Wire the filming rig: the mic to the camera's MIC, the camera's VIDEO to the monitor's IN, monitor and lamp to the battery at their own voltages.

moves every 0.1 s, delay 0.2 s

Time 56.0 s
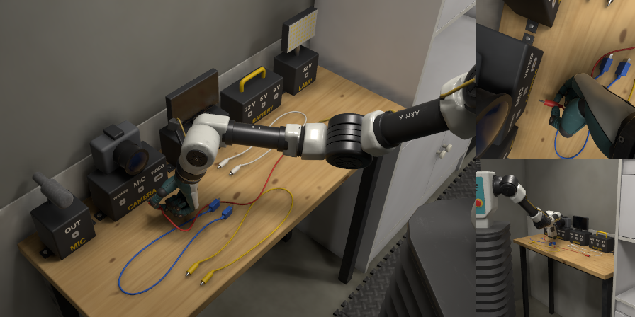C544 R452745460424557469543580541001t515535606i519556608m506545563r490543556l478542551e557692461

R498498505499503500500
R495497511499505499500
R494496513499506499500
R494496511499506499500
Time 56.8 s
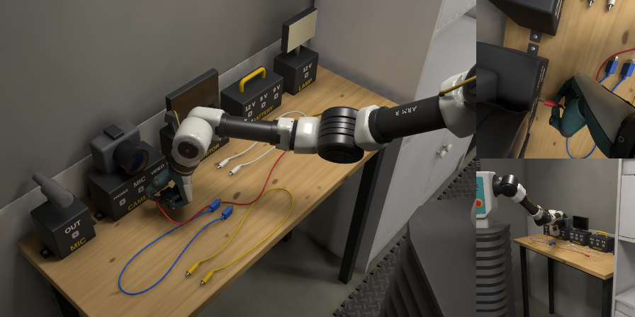C544 R449744466422558475548580535001t515535606i519556608m506545563r490543556l478542551e552688461

R498498502
R498498502
R498498502i502491495
Rt503510495i502490494
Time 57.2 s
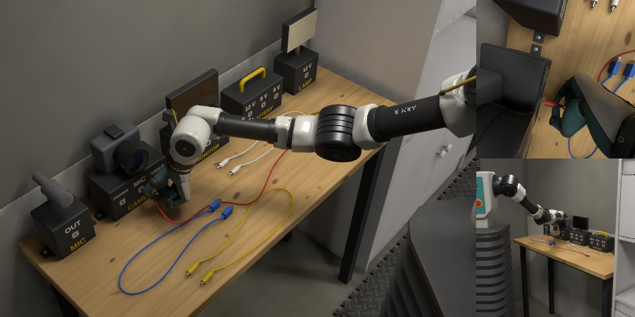C544 R447744467422558475548580535001t515535606i519556608m506545563r490543556l478542551e551687461

Rt503512494i502489493
Rt504513493i503487492
Rt504516491i502484490
R497496501t505521486i501480486
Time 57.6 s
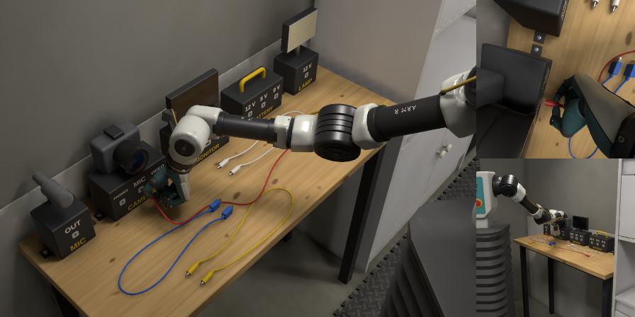C544 R447744468423558475549580535000t514535606i522556608m506545563r490543556l478542551e550686461

R497497502t506522486i504479485
R496496503
R496496504
R496497504
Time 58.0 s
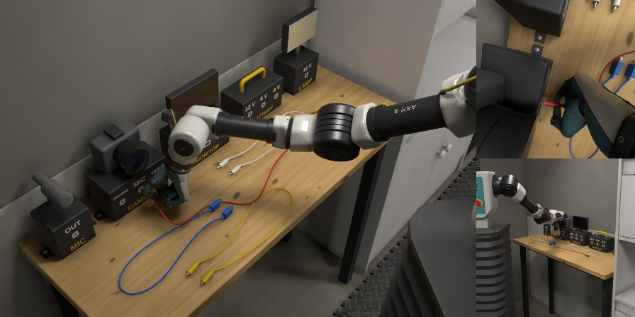C544 R447744468423558475548580535000t513536605i519555608m506545563r490543556l478542551e550686461

R495496505
R494496506
R493496506
hold
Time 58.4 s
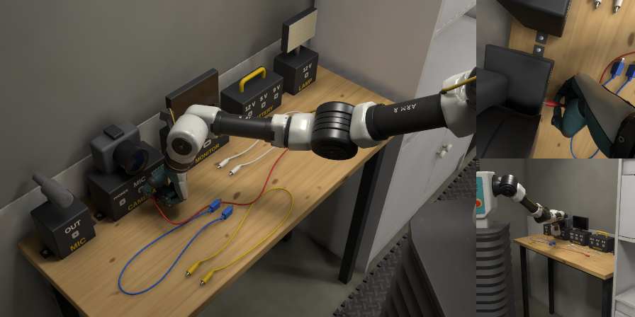C544 R446744468423558475549580535000t512536605i519556608m506545563r490543556l478542551e548684461

hold
R493495506
R492495507
R492494507
